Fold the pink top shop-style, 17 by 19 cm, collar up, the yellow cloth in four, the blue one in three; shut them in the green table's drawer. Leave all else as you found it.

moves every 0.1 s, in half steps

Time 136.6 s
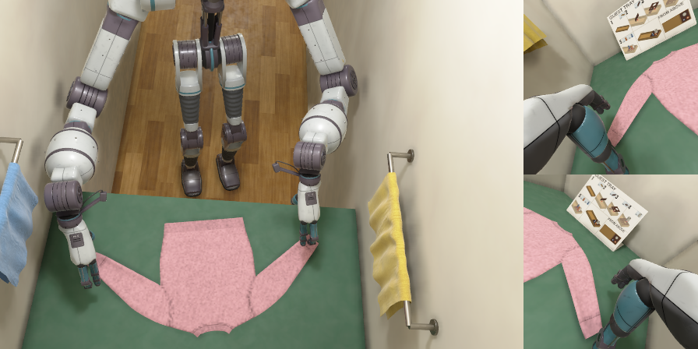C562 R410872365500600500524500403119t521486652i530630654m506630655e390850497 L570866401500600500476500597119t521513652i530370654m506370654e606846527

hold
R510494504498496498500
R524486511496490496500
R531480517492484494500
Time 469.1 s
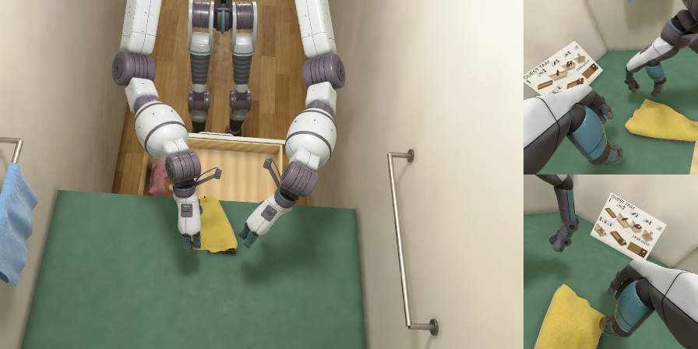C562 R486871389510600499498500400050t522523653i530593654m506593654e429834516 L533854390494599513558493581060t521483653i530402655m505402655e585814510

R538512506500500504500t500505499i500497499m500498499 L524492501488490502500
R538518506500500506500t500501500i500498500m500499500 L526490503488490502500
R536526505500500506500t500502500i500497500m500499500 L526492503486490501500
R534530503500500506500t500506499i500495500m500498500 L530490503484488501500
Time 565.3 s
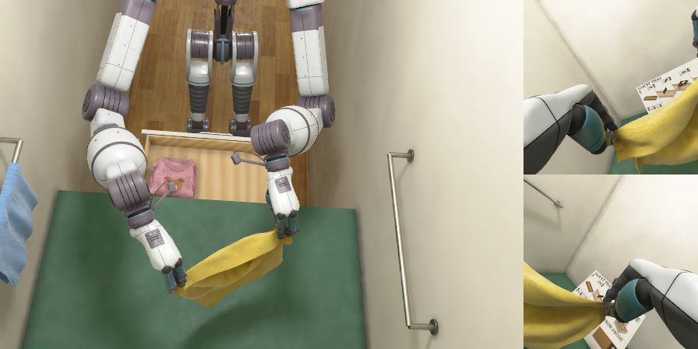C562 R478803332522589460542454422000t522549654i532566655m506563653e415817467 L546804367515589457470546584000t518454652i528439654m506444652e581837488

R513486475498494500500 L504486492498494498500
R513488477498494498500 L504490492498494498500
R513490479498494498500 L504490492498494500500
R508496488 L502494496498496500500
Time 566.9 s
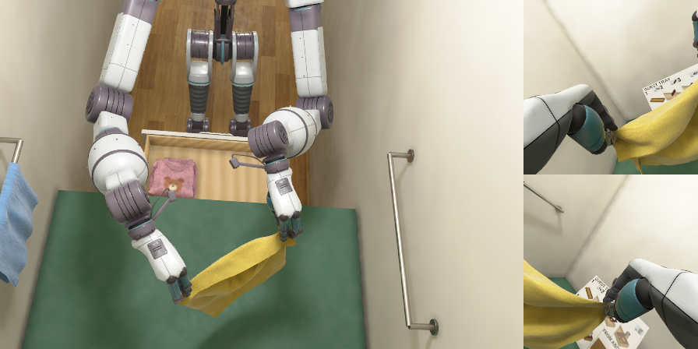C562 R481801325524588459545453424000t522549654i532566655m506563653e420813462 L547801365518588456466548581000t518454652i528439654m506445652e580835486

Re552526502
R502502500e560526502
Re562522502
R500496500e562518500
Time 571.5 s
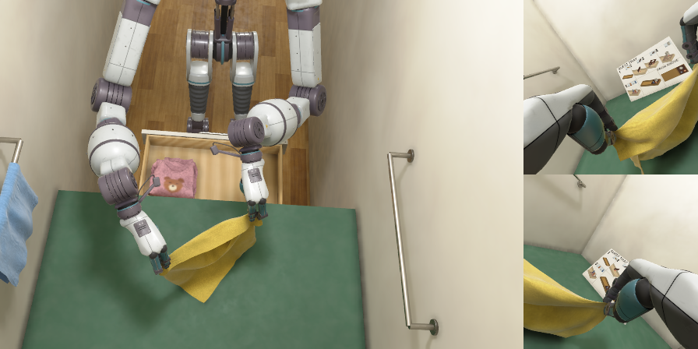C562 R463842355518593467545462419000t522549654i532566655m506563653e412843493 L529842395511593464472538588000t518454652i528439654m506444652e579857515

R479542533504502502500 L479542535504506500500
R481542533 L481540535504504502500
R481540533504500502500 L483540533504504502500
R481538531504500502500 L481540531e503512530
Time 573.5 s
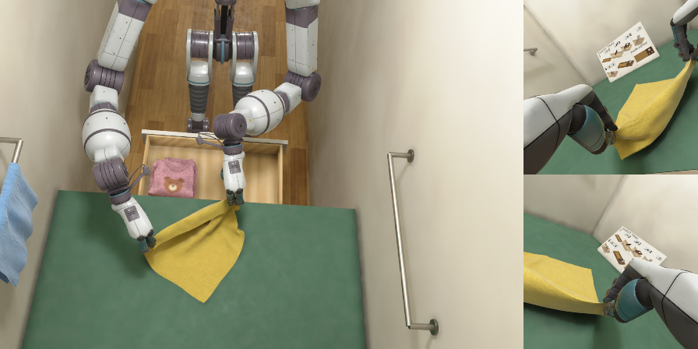C562 R449872380512596477545474415000t522549654i532566655m506563653e400853519 L515872419507596474476526593000t518454652i528439654m506444652e577866539

R498502502 L498502502
hold
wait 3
R500498500 L500498500
R500498502 L500498502
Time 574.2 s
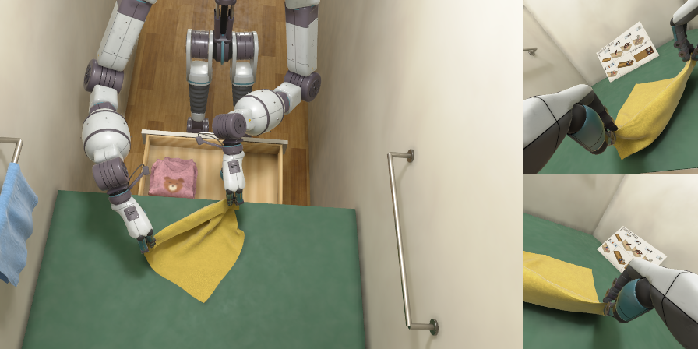C562 R449872380512596477545474415000t522549654i532566655m506563653e400853519 L515872419507596475476526593000t518454652i528439654m506444652e577866539

R500498502 L500498502
hold
hold
Li501502499
Li501494501
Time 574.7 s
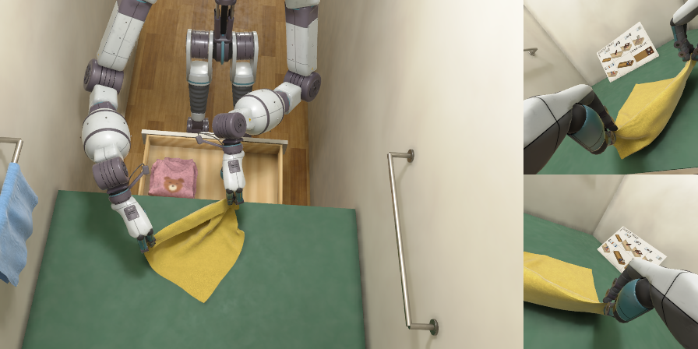C562 R449872380512596477545474415000t522549654i532566655m506563653e400853520 L515872420507596475476526593000t518454651i528438655m506444652e577866539

hold
Li500494501
Li500494501
Li500494500
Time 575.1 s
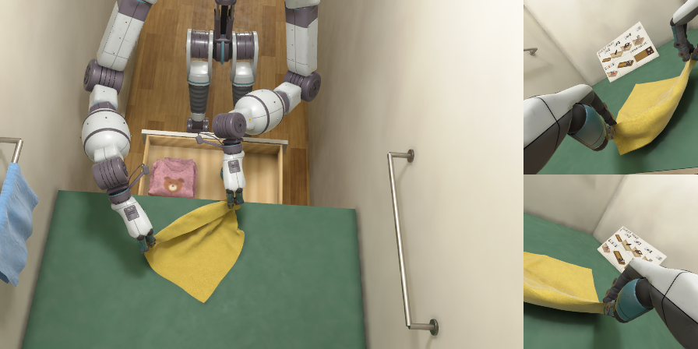C562 R449872380512596477545474415000t522549654i532566655m506563653e400853520 L515872419507596475476526593000t522444649i529426657m506443653e577866539

Li500494501
Li500494500
Li500494500
Li500494500
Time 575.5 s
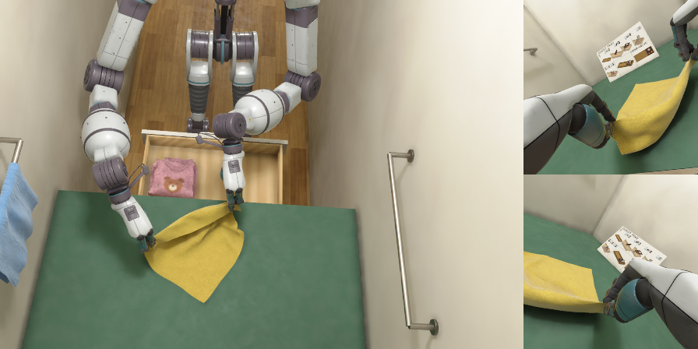C562 R449872380512596477545474415000t522549654i532566655m506563653e400853520 L515872419507596475476526593000t524435645i530418658m506447651e577866539

Li500494500
Li500494499
Li500494499
Li500494499
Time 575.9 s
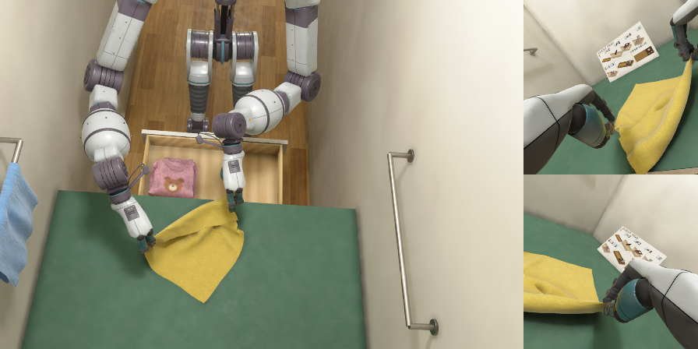C562 R449872380512596477545474415000t522549654i532566655m506563653e400853520 L515872419507596475476526593000t524435645i530409657m506447651e577866539

hold
L500500498t498520508i500513499m499487503
L506500492504502502500t497525508i500518498m499483503
L515498487508506502500t497526507i500512498m499481503
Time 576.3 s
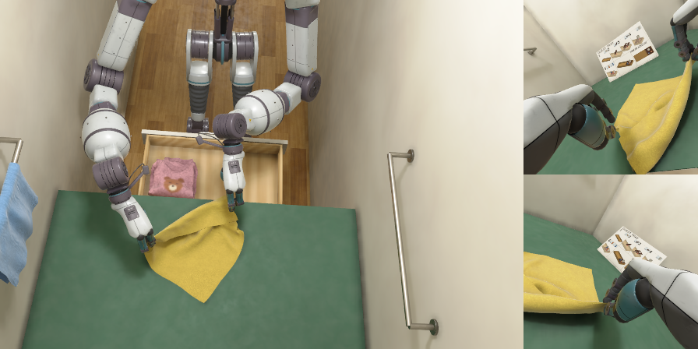C562 R449872380512596477545474415000t522549654i532566655m506563653e400853520 L515872419506597476476525594001t523448651i530417656m505437653e577866539

L521496481512508502500t498519503i500500499m501484501
L525496479514510503500t500514501i500492500m501486501
L529496475516512503500t500513500i500489500m501485501
L529496473518512503500t500511500i500489500m500485501
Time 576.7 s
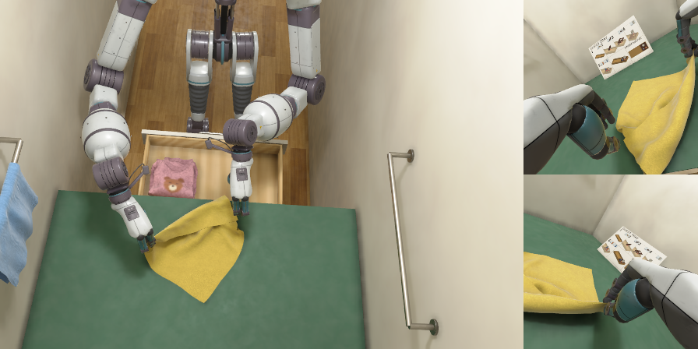C562 R449872380512596477545474415000t522549654i532566655m506563653e400853520 L519871415504599483482517597029t521468653i530416655m506420654e581863533

L527496473518512503500t500508500
L525496475516512503500
L523498479512510502500e523482469
L519498483510508502500
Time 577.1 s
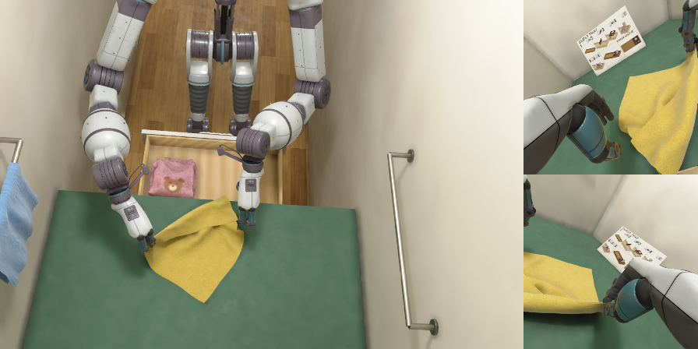C562 R449872380512596477545474415000t522549654i532566655m506563653e400853520 L525871410501600496491504599050t521477653i530407655m506407655e586859525

L512498488
L504498496502502500500
hold
L498498500500500500500
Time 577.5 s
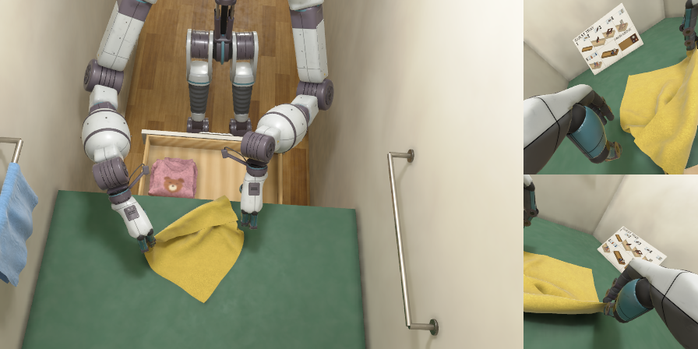C562 R449872380512596477545474415000t522549654i532566655m506563653e400853520 L527870409500600500494501600050t521477653i530407655m506407655e587858523

L500500500
hold
hold
hold
hold
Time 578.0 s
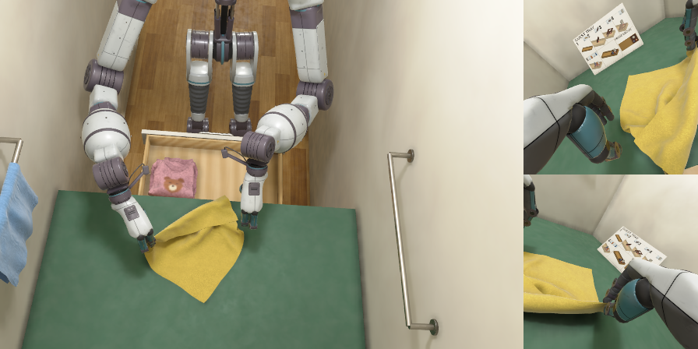C562 R449872380512596477545474415000t522549654i532566655m506563653e400853519 L527870409500600500494500600050t521477653i530407655m506407655e587858523

L488504508500494500500t500497500i500504500m500503500
L475506513500490500500t500494499i500503499m500502499
L467508517500486500500t500497500i500502500m500501500
L467510517500484500500t500498500i500502500m500501500
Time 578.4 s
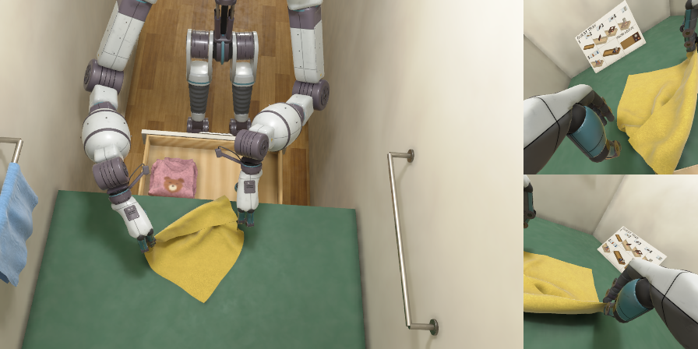C562 R449872380512596477545474415000t522549654i532566655m506563653e400853520 L524871410500600499489500599044t521474653i530410654m506409654e582860524

L467518519500484500500t501496500i500504500m500502500
L467524519500482500500t501500500i500501500m500501500e482504503
L469526517500480500500t500501500i500499500e494498494
L475528513500480498500e488500496
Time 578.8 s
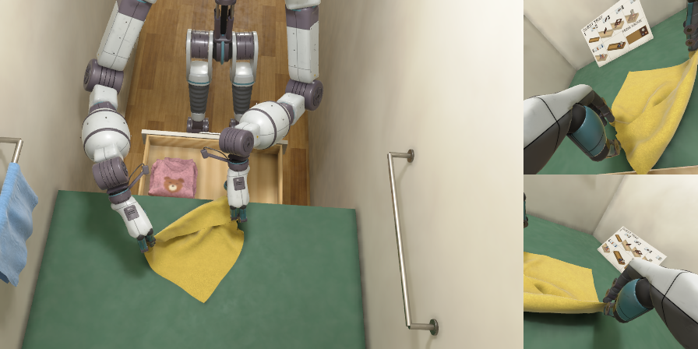C562 R449872380512596477545474415000t522549654i532566655m506563653e400853519 L516876415500600499473501596041t522472653i530411655m506410654e577861525

L480534509500480500500e490500496
L486534505500482500500e502496490
L492532502500488500500e502498494
R500500500 L496534502502492500500e496502504
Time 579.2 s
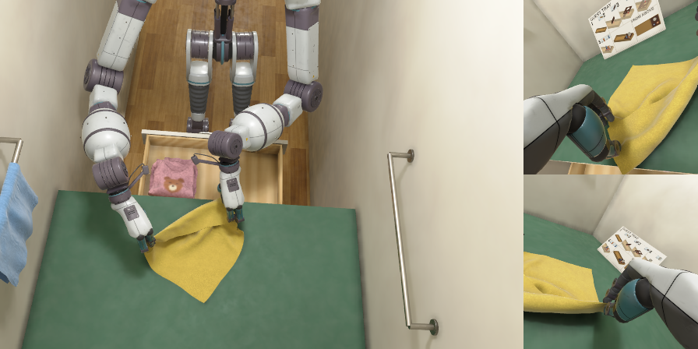C562 R449872380512596477545474415000t522549654i532566655m506563653e400853520 L513883416500600499461501592043t522473653i530410655m506410654e576861524

L498532502
L500528500
L500522500
L500512500
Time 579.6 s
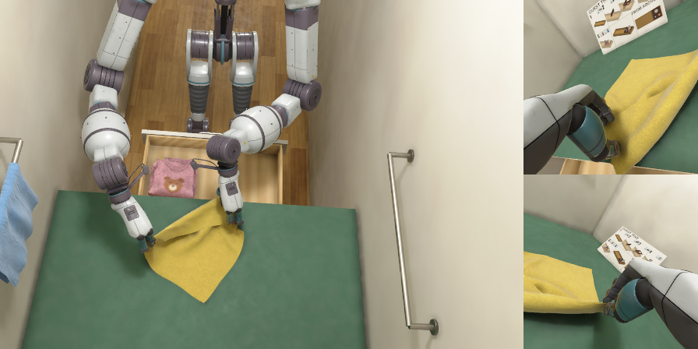C562 R449872380512596477545474415000t522549654i532566655m506563653e400853520 L512889416500600500460500591043t522473653i530410655m506410654e576862525

L500506500
L500508500
L500508500
L500508500
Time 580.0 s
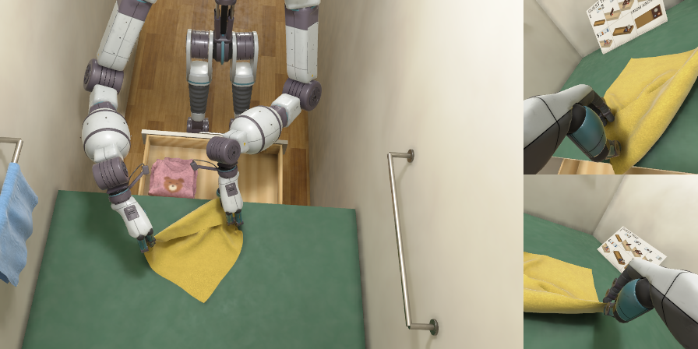C562 R449872380512596477545474415000t522549654i532566655m506563653e400853520 L512891416500600500460500591043t522473653i530411655m506410654e576862526

L500508500
L500508500
hold
hold
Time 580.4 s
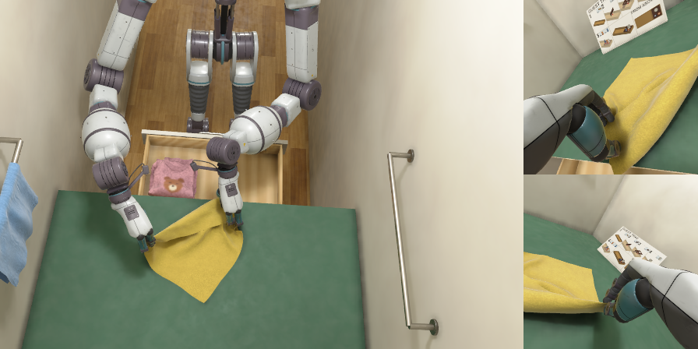C562 R449872380512596477545474415000t522549654i532566655m506563653e400853520 L512892416500600499460501591042t522473653i530411654m506410654e575862526

L500506500496500500500t500499500i500501500m500501500
L500504502494500498500t500496500i500504500m500505500
Li500504500
Lt500496500i500504500m500505500
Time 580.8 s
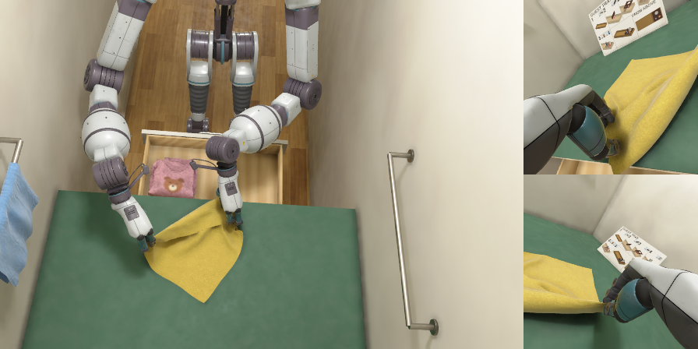C562 R449872380512596477545474415000t522549654i532566655m506563653e400853520 L512892416501600496459504591036t522471653i530414654m506414654e576863527

Lt500496500i500505500m500505500
Lt500496500i500505500m500505500
Lt500496500i500505500m500505500
Lt500496500i500506500m500505500
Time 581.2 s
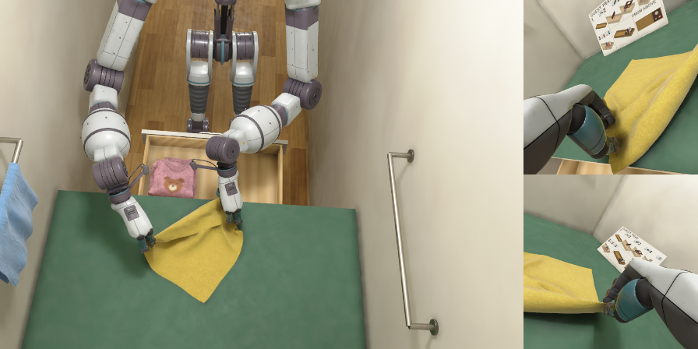C562 R449872380512596477545474415000t522549654i532566655m506563653e400853520 L512892416501600496459504591027t522467653i530418655m506420654e576862527

Lt499496500i500506500m500505500
Lt499496500i500507500m500505500
Lt500496500i500507499m500505500
Lt500495500i500508499m500505500
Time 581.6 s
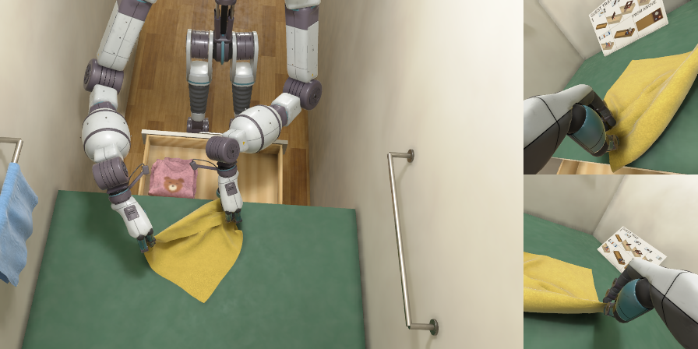C562 R449872380512596477545474415000t522549654i532566655m506563653e400853520 L512891416501600496459504591017t521462653i530423655m506426655e576862527

Lt500495500i500502499m500505500
Lt500495500m500505500
Lt500494500m500505500
Lt500493500m500506500
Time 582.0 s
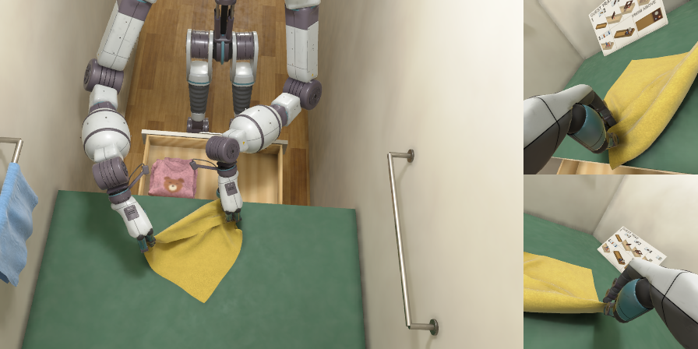C562 R449872380512596477545474415000t522549654i532566655m506563653e400853520 L512891416501600496459504591012t522459654i530424655m506430656e576862527

L500504500t500497499m500502499
L500504500t501487496i500508498m500506497
Lt502477492i500514496m500510495
Lt502471489i500518494m501512495
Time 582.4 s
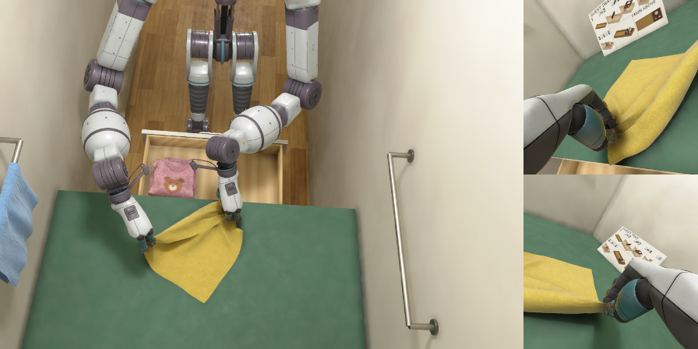C562 R449872380512596477545474415000t522549654i532566655m506563653e400853520 L512891416501600497460504591000t523451652i530430653m506433654e576862527

Lt501478491i500513495
hold
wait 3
R502496498 L500492500498502498500
R502492494 L500480498496502498500
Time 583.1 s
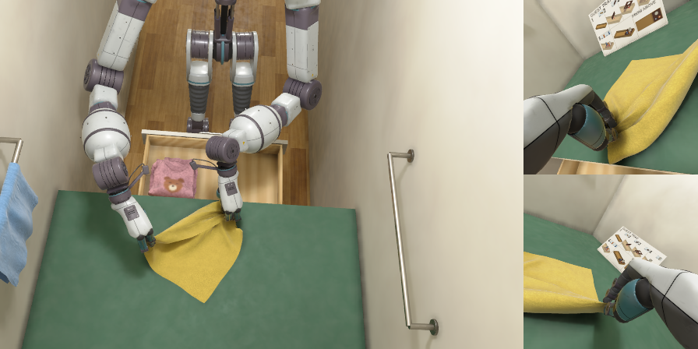C562 R449872380512596477545474415000t522549654i532566655m506563653e400853519 L512891416502600496460504592000t524450652i530430653m507434654e576862527

R504488492 L500470496494502498500m500508496
R504488494 L502466496494502498500
R504486494 L502464494494502498500e511494486
R504484492 L502460494494502498500
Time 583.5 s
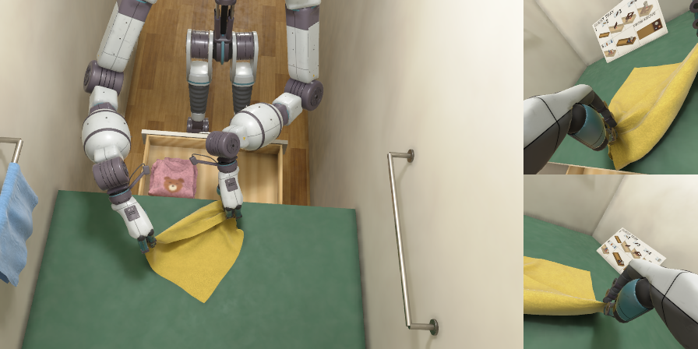C562 R450869378512596477545474415000t522549654i532566655m506563653e400852517 L513884415503600491461509592000t523449652i530430653m506435654e578862525

R504484490 L502456494494504498500
R504482490 L504454492492504498500
R506482490 L506454492492504496500
R506484490 L506456494492504496500
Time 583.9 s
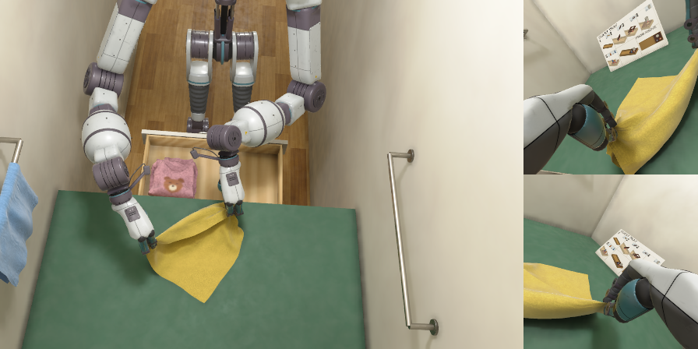C562 R451865376512596477545474415000t522549654i532566655m506563653e401851514 L514874413505599486464515592000t523449652i530430653m506435654e579860523

R504484490 L506456494492504498500e515490487
R504484490 L508460494494504498500e517490487
R504484492 L508464494494502498500e512492488
R504488494 L506468494494502498500
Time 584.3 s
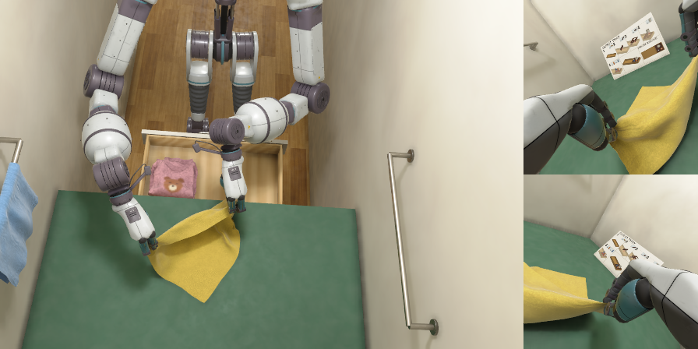C562 R452861374512596477545474415000t522549654i532566655m506563653e402850511 L515865412507598480467521592000t523449652i530430653m506436654e582858520

R504490494 L506470494494502498500
R504490494 L506474496496502498500
R502494496 L504486498
hold
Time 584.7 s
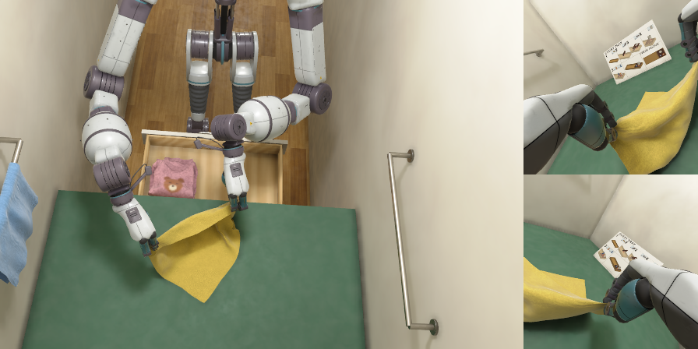C562 R453859373512596477545474415000t522549654i532566655m506563653e402849509 L517859411508597477469524592000t523449652i530430653m506436654e584857519

L500500500498500500500
hold
hold
L502500498
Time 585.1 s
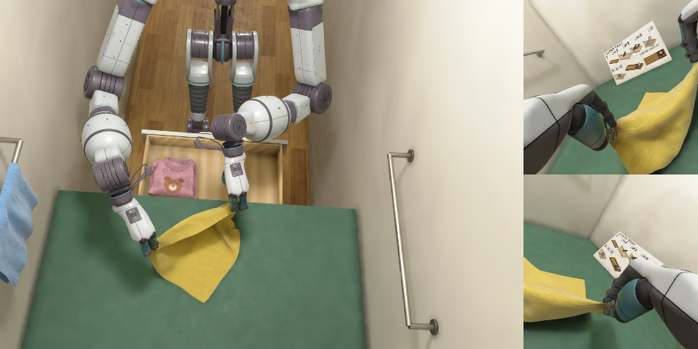C562 R453859373512596477545474415000t522549654i532566655m506563653e402849509 L517859411508597476469525592000t523449652i530430653m506436654e584857519

R504494496 L504494494
R508486490498500500500 L506486490498500500500
R509480486 L508480488
R511482486498500498500 L510480488498500498500
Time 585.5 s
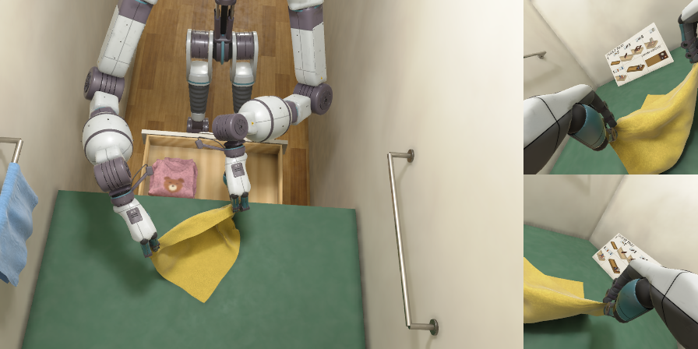C562 R454857371512596476545473415000t522549654i532566655m506563653e403849507 L518857409508597475469526591000t523449652i530430653m506436654e584857518

R511478484496500498500 L513478486496498498500
R511476482 L513476484
R513472480496500498500 L513472482496500500500
R515470479 L515470479494500498500e511486480
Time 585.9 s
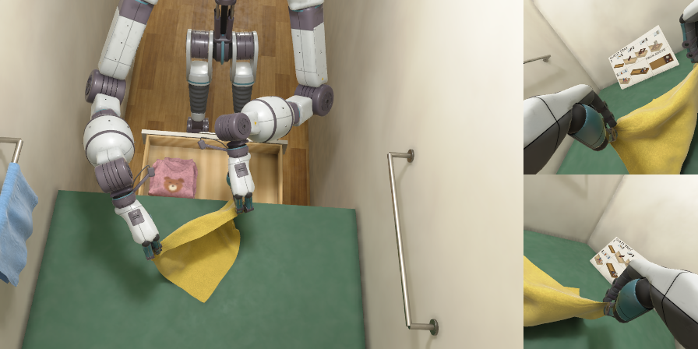C562 R456851367514595473545470416000t522549654i532566655m506563653e405847504 L521851405509596473468528590000t523449652i530430653m506436654e585855515

R515466477496498498500 L517468477494498498500e513484479
R517462473496498498500 L519462475494498498500
R519460471496500498500 L521460473
R521458469494500498500e523488467 L521460471496498498500
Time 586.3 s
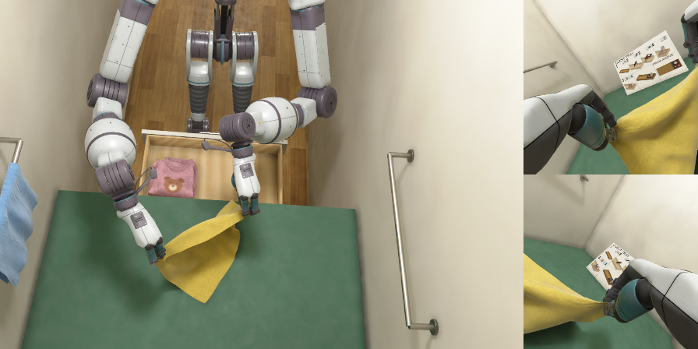C562 R460844362515595471545468417000t522549654i532566655m506563653e408844497 L524844401511595470468532589000t523449652i530430653m506436654e587852510

R521454467494498498500e523486465 L523454469494498498500
R521452465494498498500 L523452467492498498500
R524450463494500498500 L526452463
R524452461494500498500 L526452463494500498500
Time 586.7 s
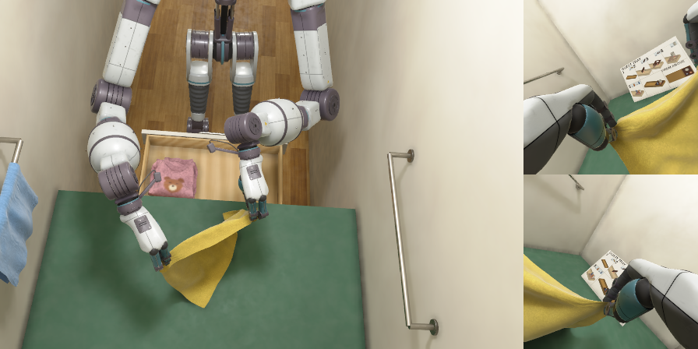C562 R465833354518593467545463419000t522549654i532566655m506563653e413840489 L530833392513593466467536587000t523449652i530430653m506436654e588847504

R524452461496500498500 L526450461492498498500
R524450461496500498500 L524452463494498498500e509474468
R524450461494498498500 L524452463494498498500e511470466
R524452463494498498500 L526452463
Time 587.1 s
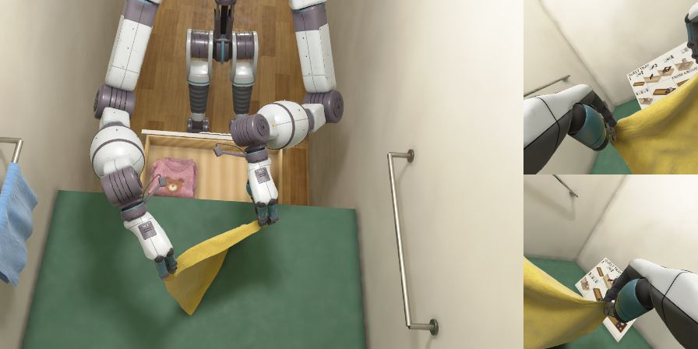C562 R471822345519591465545460420000t522549654i532566655m506563653e417834480 L536822384515591462467541585000t523449652i530430653m506436654e590842497

R521456465494500498500 L524454463496500500500
R521456465494500498500 L521456465494500500500
R519460467496498498500 L519462469494498498500
R517464469496498498500 L517462469
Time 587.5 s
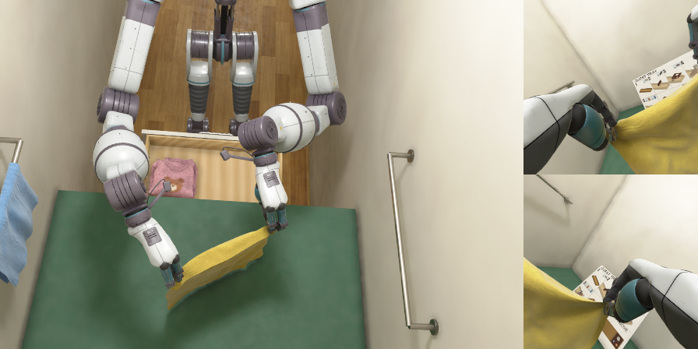C562 R475813337521590462545456422000t522549654i532566655m506563653e422828472 L541813376516590459466544583000t523449651i530430653m506436654e590837491

R515466471 L515466471
R515470475498500498500 L515470475496500500500
R515472477498498498500 L515474479
R513476480496498498500 L515478481496498498500
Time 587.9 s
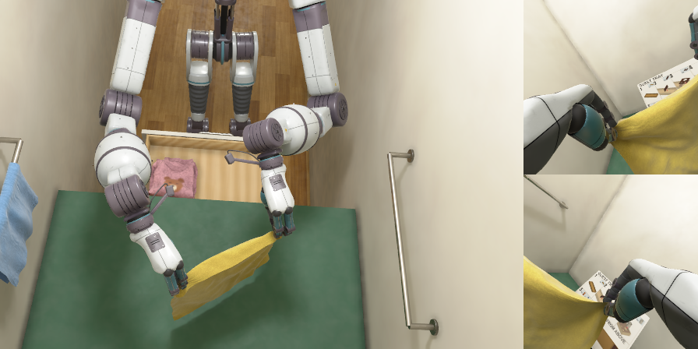C562 R479806331523589461545455423000t522549654i532566655m506563653e425822467 L544806370517589458466545582000t523449651i530430653m506436654e591833487

R511478482 L511476480
R509480482 L509480482e505482484
R509482482498500500500 L509482484498500500500
R509484486 L509484486
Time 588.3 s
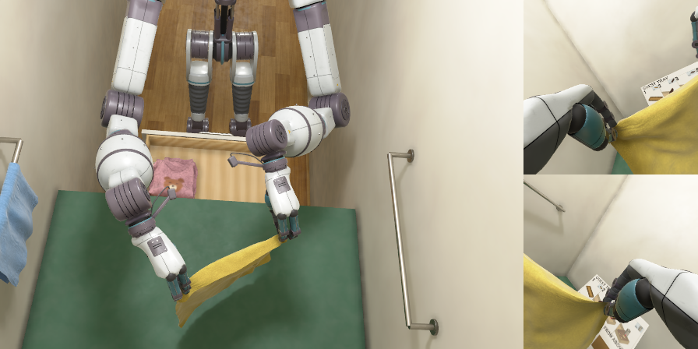C562 R481802327524588460545453424000t522549654i532566655m506563653e428818464 L546802366518588457466547582000t523449651i530430653m506436654e591829484

R506490492 L504490492
hold
hold
hold
